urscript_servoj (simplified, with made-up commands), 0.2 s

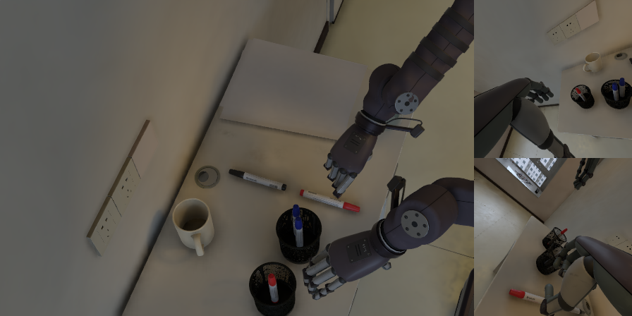R joints 43 28 45 115 -8 11 -57, 604 -216 124, 21 6 -98, 65 74 18, 20, tips 15 16 122, 15 67 123, 7 35 80, -9 33 70, -22 31 62. L joints -33 26 -8 99 -50 37 56, 658 44 298, 0 0 -100, -100 0 0, 114, tips 15 24 137, 21 -109 141, 4 -109 141, -13 -110 136, -28 -111 118. Torso joints 508. Camera 807 546 1616, 1 -51 -86, -99 13 -9
right: servoj([0.7514, 0.4819, 0.7807, 2.0079, -0.1321, 0.1974, -1.0014])
right: rq_move(210)
right: set_thumb([0.015, 0.016, 0.122])
right: set_index([0.015, 0.067, 0.123])
right: set_middle([0.007, 0.035, 0.080])
right: set_ring([-0.009, 0.033, 0.070])
right: set_little([-0.022, 0.031, 0.062])
left: servoj([-0.5818, 0.4591, -0.1391, 1.7356, -0.8711, 0.6527, 0.9851])
left: rq_move(0)
left: set_thumb([0.015, 0.024, 0.137])
left: set_index([0.021, -0.109, 0.141])
left: set_middle([0.004, -0.109, 0.141])
left: set_ring([-0.013, -0.110, 0.136])
left: set_little([-0.028, -0.111, 0.118])
set_torso([0.508])

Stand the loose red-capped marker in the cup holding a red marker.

right: servoj([0.5439, 0.4685, 0.5408, 2.1044, -0.2474, 0.0054, -1.0576])
right: set_little([-0.022, 0.032, 0.062])
